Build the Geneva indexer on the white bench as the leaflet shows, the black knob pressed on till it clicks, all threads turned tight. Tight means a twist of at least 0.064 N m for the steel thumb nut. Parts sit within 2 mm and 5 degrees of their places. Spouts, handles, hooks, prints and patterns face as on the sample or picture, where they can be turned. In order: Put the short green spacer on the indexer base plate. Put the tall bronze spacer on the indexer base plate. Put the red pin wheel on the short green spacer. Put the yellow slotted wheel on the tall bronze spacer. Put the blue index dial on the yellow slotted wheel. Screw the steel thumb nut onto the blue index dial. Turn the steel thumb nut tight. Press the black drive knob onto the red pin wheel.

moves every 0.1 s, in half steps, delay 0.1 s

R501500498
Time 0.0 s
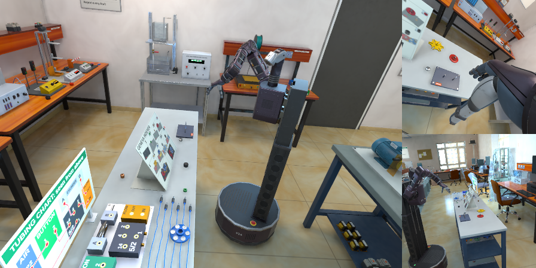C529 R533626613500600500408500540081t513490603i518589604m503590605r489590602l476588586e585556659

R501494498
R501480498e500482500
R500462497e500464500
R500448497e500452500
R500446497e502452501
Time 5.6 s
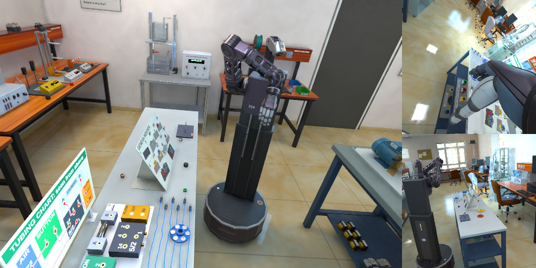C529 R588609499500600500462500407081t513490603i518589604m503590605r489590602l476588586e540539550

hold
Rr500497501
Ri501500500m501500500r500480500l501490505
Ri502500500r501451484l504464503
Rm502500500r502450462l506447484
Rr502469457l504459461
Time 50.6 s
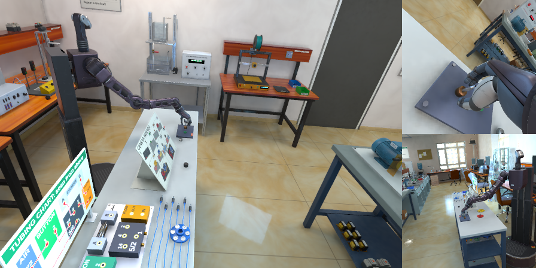C529 R487697640496600496600504495031t512517605i519561605m505561605r492534556l482533550e402652619

R519412455502504497500
R531434424504506498500
R542460402504508498500
R543484396504508498500
R540494404503508495500
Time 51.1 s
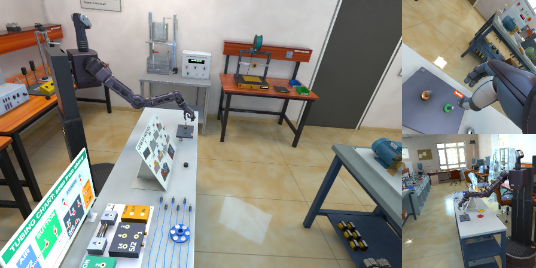C529 R494682625498600499600502491031t512517605i519561605m505561605r492534556l482533550e406647612

R531498424502506497500
R521498449501504496500
R511498471500504497500
hold
hold
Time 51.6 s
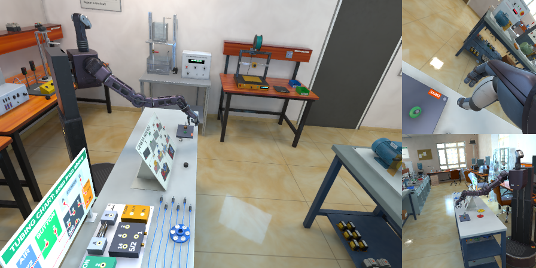C529 R500682610500600500599500487031t512517605i519561605m505561605r492534556l482533550e410641605

R497498500
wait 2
B501503498
B503507493
B506513488
B509519483
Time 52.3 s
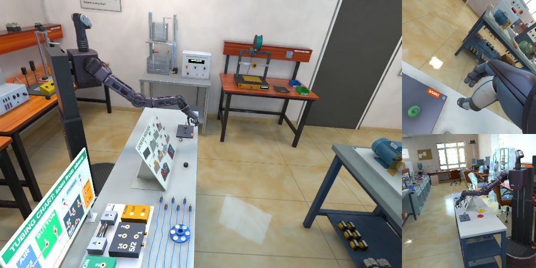C529 R500682609500600500599500485031t512517605i519561605m505561605r492534556l482533550e410641605

B511525478
B513530473
B516534469
B518538465
B520543461
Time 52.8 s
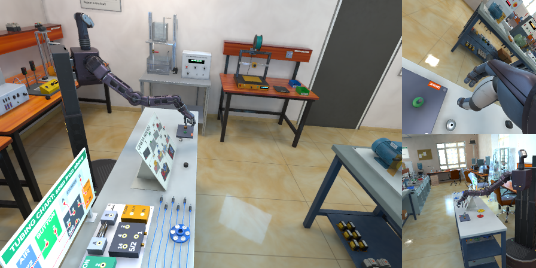C529 R494681608500600500597500477031t512517605i519561605m505561605r492534556l482533550e404642611

B523548456
B525552452
B527555449
B528559446
R499498502 B530561444
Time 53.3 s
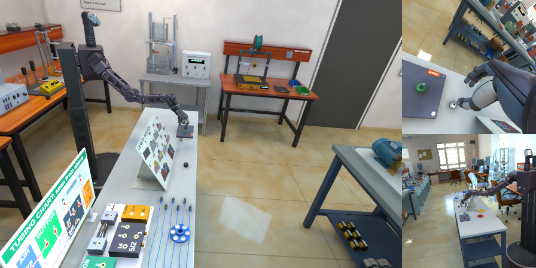C529 R482682606500600500592500461031t512517605i519561605m505561605r492534556l482533550e395641623

B531564441
B533566439
B534568437
B534568437
B535570435
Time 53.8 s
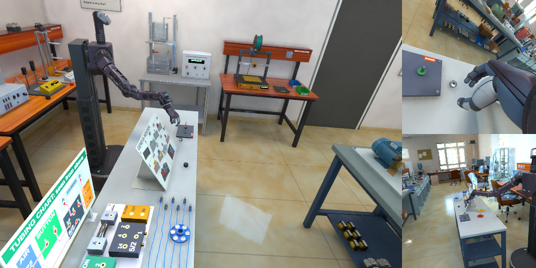C529 R467681606500600500582500442031t512517605i519561605m505561605r492534556l482533550e386641641

B535571435
B535571435
B535570436
B535569436
B534568437
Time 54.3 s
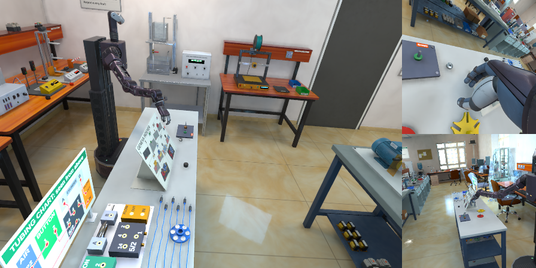C529 R452681610500600500566500425031t512517605i519561605m505561605r492534556l482533550e381641663

B533566438
B531564441
B530562443
B528558447
B527555449
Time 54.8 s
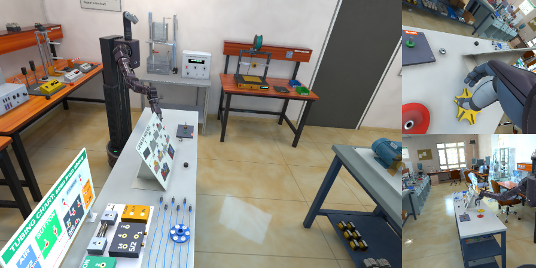C529 R439681616500600500549500413031t512517605i519561605m505561605r492534556l482533550e380641684

B525552452
B523548455
B521544460
B519540464
B516535469
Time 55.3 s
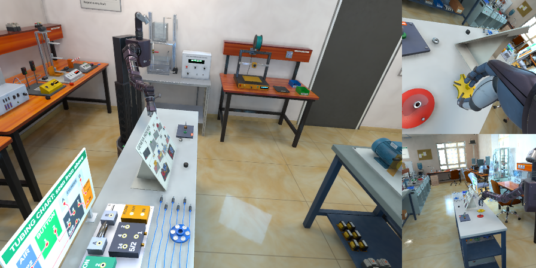C529 R430682623500600500534500406031t512517605i519561605m505561605r492534556l482533550e383641699

B513529473
B511524477
B509519482
B506514488
B503509493
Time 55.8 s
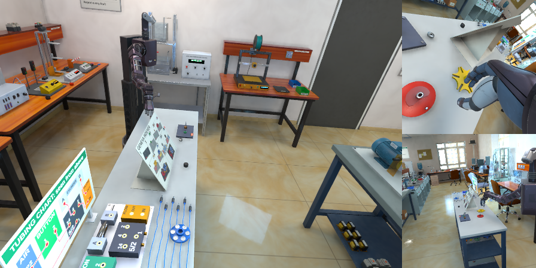C529 R426682627500600500526500403031t512517605i519561605m505561605r492534556l482533550e386641707

B502504497
B503504496
B508509491
B513517484
B519524478
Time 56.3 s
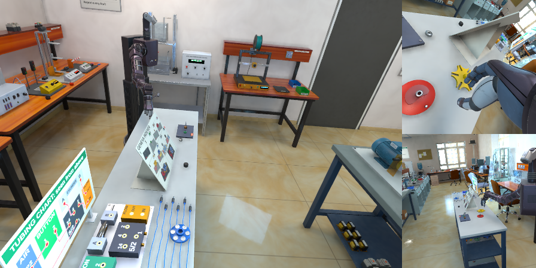C529 R424682627501600500523500403031t512517605i519561605m505561605r492534556l482533550e387641709

B523530473
B528536468
B532541463
B537545459
B540548455
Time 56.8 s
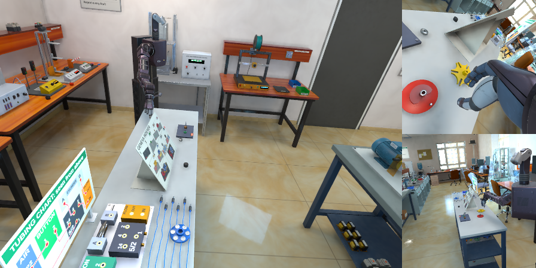C529 R425681630500600500513500401031t512517605i519561605m505561605r492534556l482533550e395641716

B543552452
B545554449
B547557447
B548558446
B549559446
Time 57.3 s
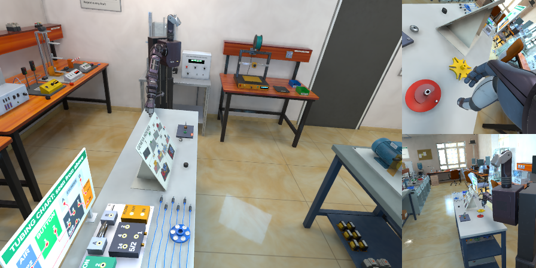C529 R425681635500600500495500400031t512517605i519561605m505561605r492534556l482533550e411641723

B549558446
B547556447
B545555448
B543552451
B541549454
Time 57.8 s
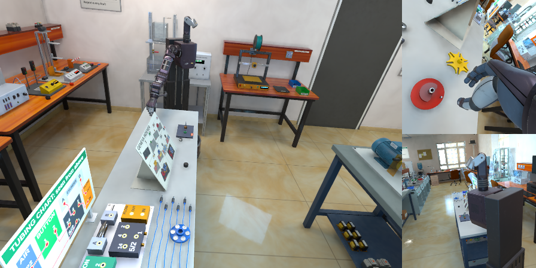C529 R427682639500600500476500403031t512517605i519561605m505561605r492534556l482533550e430641729

B537545458
B534542462
B529537467
B525531471
B519525477
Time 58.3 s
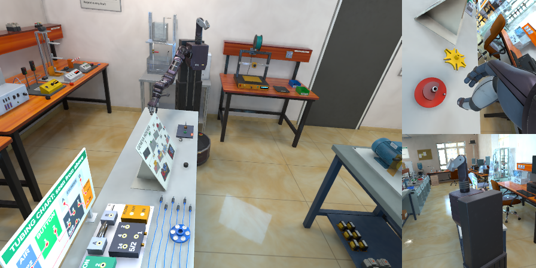C529 R429682642500600500463500407031t512517605i519561605m505561605r492534556l482533550e444641731

B514519483
B509512489
B504505495
hold
hold
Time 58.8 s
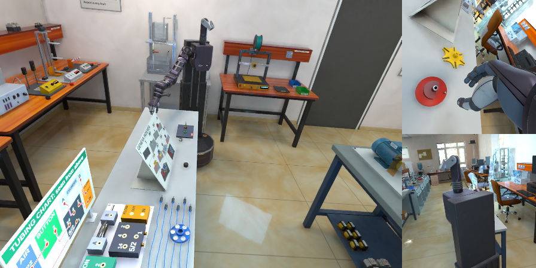C529 R429682643500600500459500409031t512517605i519561605m505561605r492534556l482533550e450641731

hold
hold
hold
B503503497
B507508491
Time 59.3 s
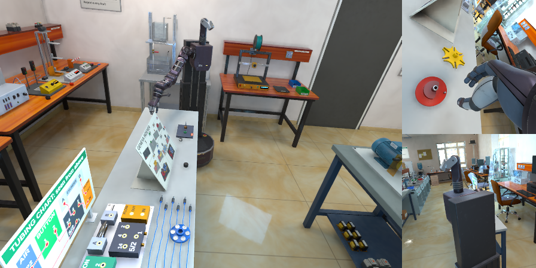C529 R429682643500600500459500409031t512517605i519561605m505561605r492534556l482533550e450641731

B514514484
B520520477
B527525470
B532530463
B537535458
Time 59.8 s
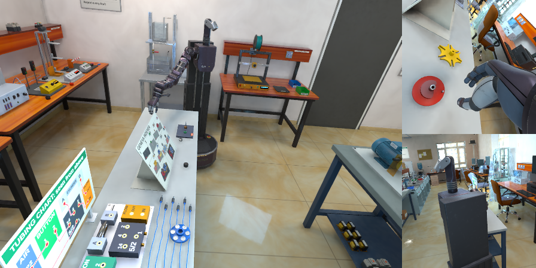C529 R427681644500600500452500412031t512517605i519561605m505561605r492534556l482533550e454642730

B541539453
B546543448
B549545444
B553548441
B554549439
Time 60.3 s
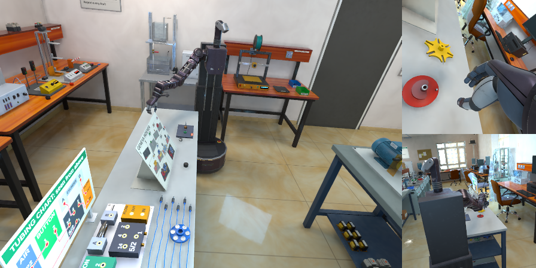C529 R424681646500600500437500422031t512517605i519561605m505561605r492534556l482533550e465641726

B555550438
B556550437
B555550438
B554549439
B552548442
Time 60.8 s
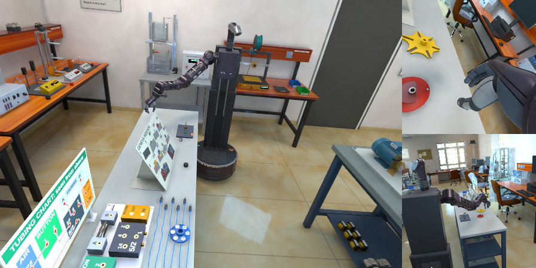C529 R420682649500600500421500438031t512517605i519561605m505561605r492534556l482533550e478641718

B549545445
B545542449
B541538453
R500498503 B536534458
B531529464
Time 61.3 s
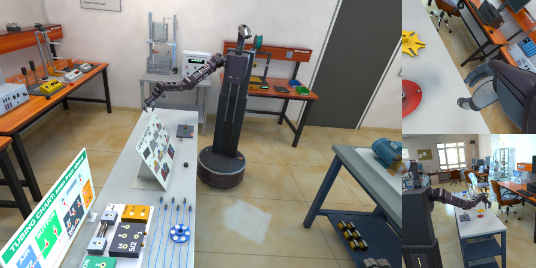C529 R417682651500600500411500454031t512517605i519561605m505561605r492534556l482533550e488641709

B526525470
B520519477
B513513484
B507507492
B504504497
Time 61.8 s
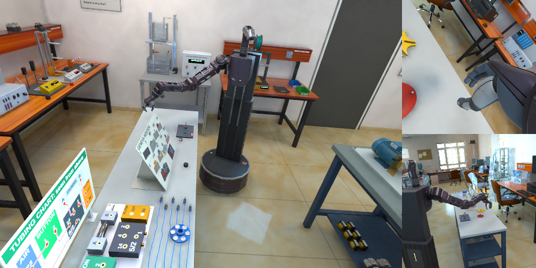C529 R416682653500600500407500462031t512517605i519561605m505561605r492534556l482533550e492641703

B506505496
B512509492
B519514487
B525519483
B532524479
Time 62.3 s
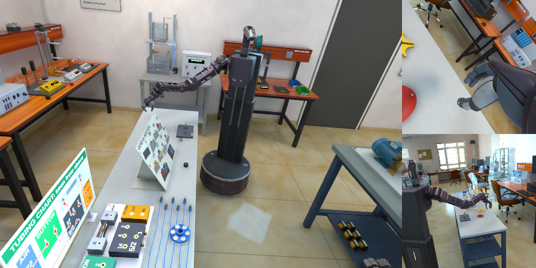C529 R416681652500600500406500465031t512517605i519561605m505561605r492534556l482533550e493641700

B538528476
B543532472
B547535469
B551538466
B556540464
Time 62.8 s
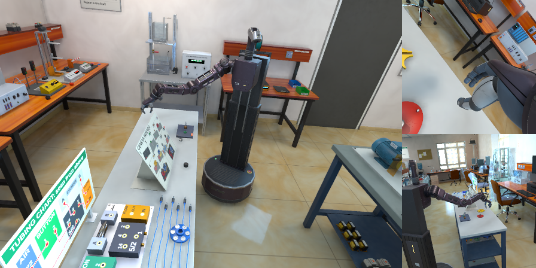C529 R415681644500600500404500474031t512517605i519561605m505561605r492534556l482533550e496641685

B558541462
B560543461
B561544460
B562545460
B561544460
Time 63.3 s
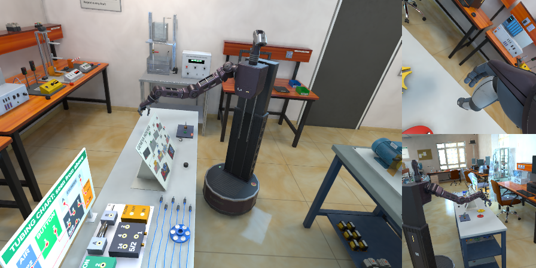C529 R412681632500600500401500487031t512517605i519561605m505561605r492534556l482533550e497641663

B560543461
B558542462
B555540464
B551537466
B548535469
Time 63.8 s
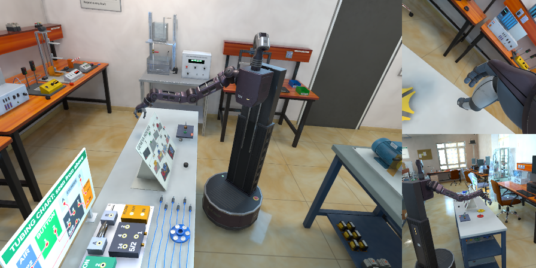C529 R407682622500600500400500501031t512517605i519561605m505561605r492534556l482533550e496641641

B543532472
B538528475
B532523479
B525519483
B519515487
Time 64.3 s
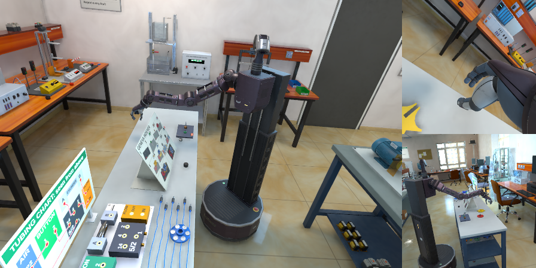C529 R403682615500600500400500510031t512517605i519561605m505561605r492534556l482533550e493641625

B513510491
hold
hold
hold
hold
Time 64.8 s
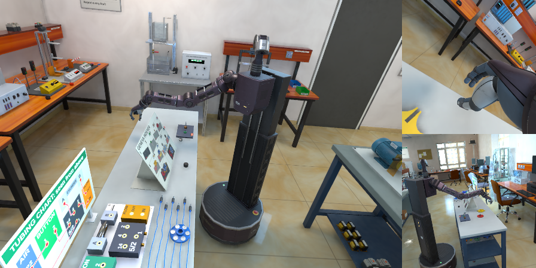C529 R402682614500600500401500512031t512517605i519561605m505561605r492534556l482533550e492641621

hold
hold
hold
hold
R516500509
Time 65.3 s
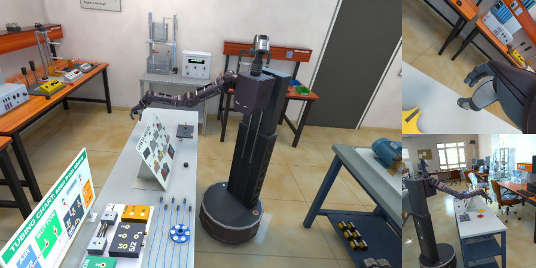C529 R402682614500600500401500512031t512517605i519561605m505561605r492534556l482533550e492641620

R533504516
R555508529
R573512539
R589516550
R600518555
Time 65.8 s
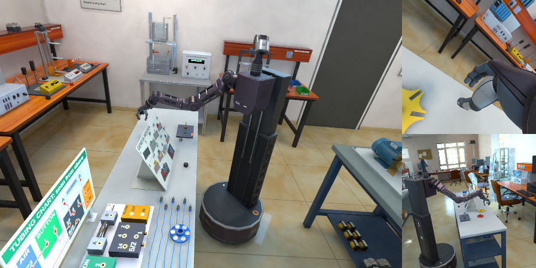C529 R413684620499600500401500512031t512517605i519561605m505561605r492534556l482533550e500650627

R605518559
R604520558
R594524554501502498500
R577524544
R554524528
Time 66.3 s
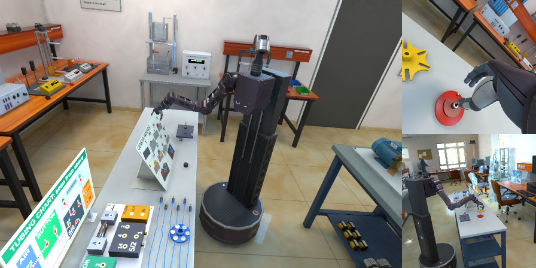C529 R437689634499600500401499513031t512517605i519561605m505561605r492534556l482533550e523663642

R533522516
R515514506
hold
hold
hold
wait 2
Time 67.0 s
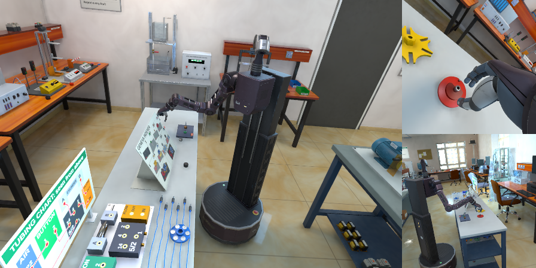C529 R443692637500600500401500513031t512517605i519561605m505561605r492534556l482533550e531665645

R498500499
hold
R500500497
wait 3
R494510498t500503499
R487524498t501507499i500498500m500497500r500500499l501500499
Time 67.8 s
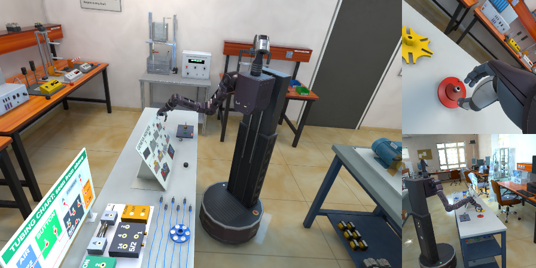C529 R443693637500600500401500513031t512517605i519561605m505561605r492534556l482533550e531665645

R482538497t500501500i501500500m500499500r500501500l501500500
R483546496t500504500i500498500m500498500r500500499l500500499
R489544495t500500501i500500501r500500501l500499500
R495534497t500505499i500498500m500497499r500500499l500500499
R501518498t500501500i500499500m500499500r500500501l500500501
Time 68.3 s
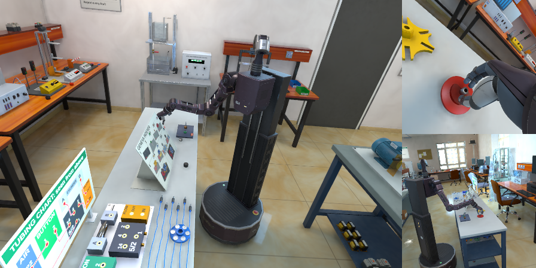C529 R439702637500600500401500513025t513522604i520560606m505559605r492534555l482533550e529665643

Rt500498500
Ri500499500
hold
hold
R500496500
R500494500
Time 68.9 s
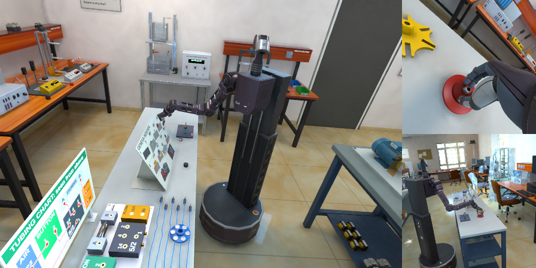C529 R439704637500600500401500513024t513521604i520558605m505558605r492534556l482533551e529666642

hold
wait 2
Rt499504501i499498501m499497501
Rt500506500i499495499m499495498
Rt500507500i499495499m499495498
Rt501509499i499495499m499495498
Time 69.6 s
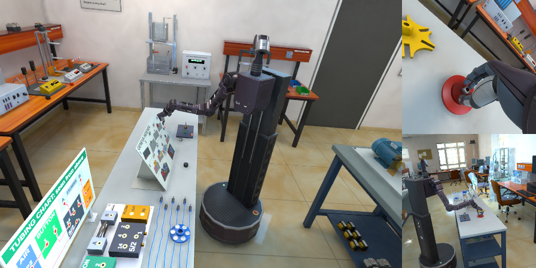C529 R439703637500600500401500513019t512524605i519556606m504555605r492534556l482533551e529666642

Rt501509498i499495498m499495498
Rt502509498i499495498m500495498
Rt501510497i500495498m500495498
Ri500495498m500495497
Rt500510497
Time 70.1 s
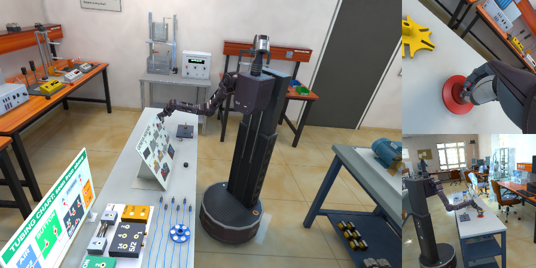C529 R439703637500600500401500513007t514531604i518551604m503550602r492534556l482533551e529666642

Rt499511497
hold
hold
hold
R501486498
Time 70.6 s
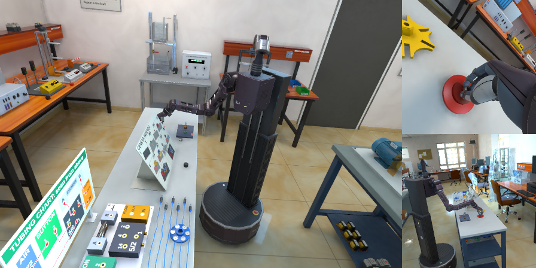C529 R439703637500600500401500513006t513532605i519551604m503550602r492534556l482533551e529666642

R501470498500498500500
R507448497500496500500
R512430496500490500500
R521426495500480500500e502474553
R530434492498470499500e507460578
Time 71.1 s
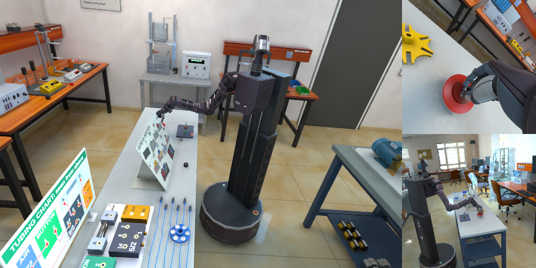C529 R440695637500600500400500510006t513532605i519551604m503550602r492534556l482533551e529664645

R538456490498464499500e515456584
R541474490498460499500e521458575
R542490488500460500500e523458565
R541496487500460500500e523466550
R541500487500460497500
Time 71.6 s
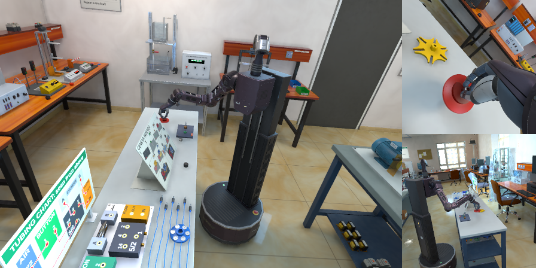C529 R449684635500600500402500480006t513532605i519551604m503550602r492534556l482533551e533655663

R540500489500460497500
R540500489498460499500
R541498490500460500500
R542498488500458500500
R541498487500460500500
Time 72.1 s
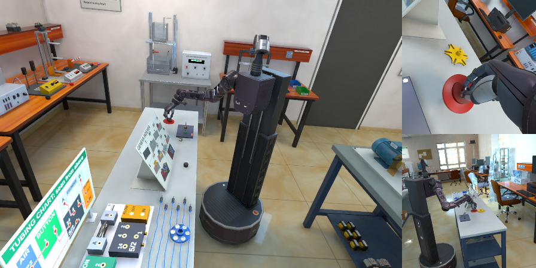C529 R459685632501600500415501448006t513532605i519551604m503550602r492534556l482533551e538649670

R540500489500460500500
R540500489501460498500
R540500489501460498500
R541500487501460498500
R541500487498460499500
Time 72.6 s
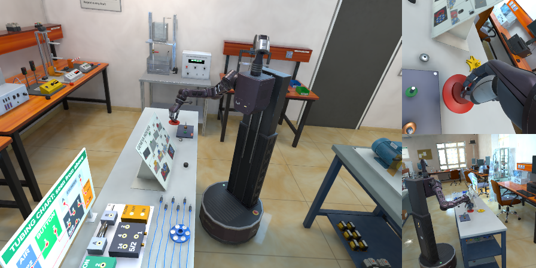C529 R469685630501600501438501422006t513532605i519551604m503550602r492534556l482533551e541645675

R541498487498460499500
R541500490501460498500
R540500489501460498500e499476516
R540502489501460498500e493468520
R541504487500460500500e493472517
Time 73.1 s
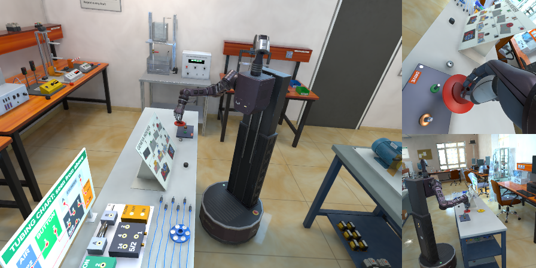C529 R479685627501600501468502405006t513532605i519551604m503550602r492534556l482533551e543641678

R540510489500462500500
R537518489500464500500
R526522491501474498500
R515522493501486498500
R505514496
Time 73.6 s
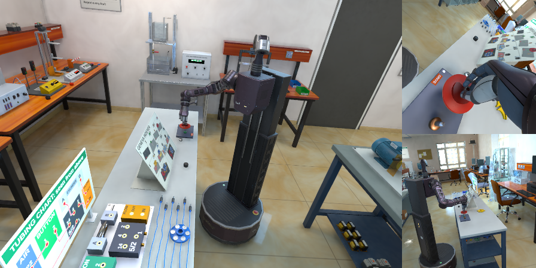C529 R487688625500600502498502400006t513532605i519551604m503550602r492534556l482533551e542638680

hold
R501500498500500500500
hold
hold
R502502494505504503500
R501508491508508506500
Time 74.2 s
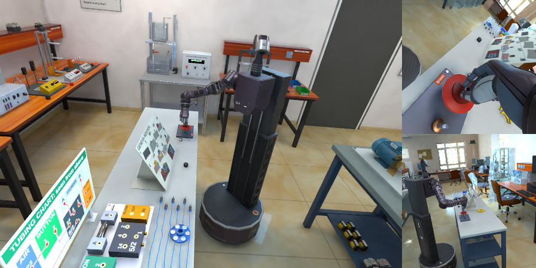C529 R488690625501600502500502400006t513532605i519551604m503550602r492534556l482533551e541638680

R501512491507506507500
R501516496
R501522498
R501528498
R500526497
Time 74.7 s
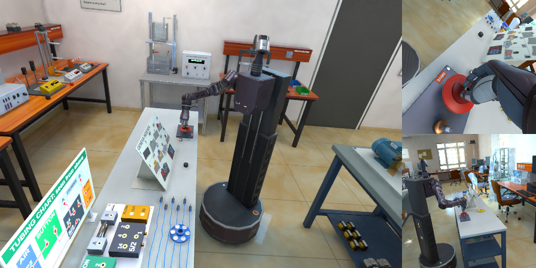C529 R488694624497600506497506400006t513532605i519551604m503550602r492534556l482533551e543639680

R500524497
R501514498
hold
hold
hold
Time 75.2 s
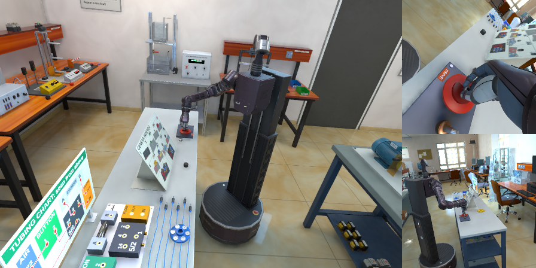C529 R488698624497600506497506400006t513532605i519551604m503550602r492534556l482533551e543641678

Rt500505498i500498499m500497499
Rt501500500i500500501m500499500
Rt500498500i500502500m500502500
Rt500496500i500504500m500504500
Rt500490499i500507500m500508501
Rt500491500i501506501m501509502
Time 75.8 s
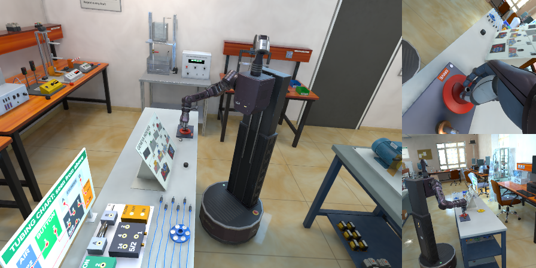C529 R488698624497600506497506400011t513529605i519553604m502552602r492534556l482533551e543641678

Ri501502501m502505502
R500492497t500496500i501502501m502502502
R500478497m502500501
R483466493500506500500
R457464482498518499500
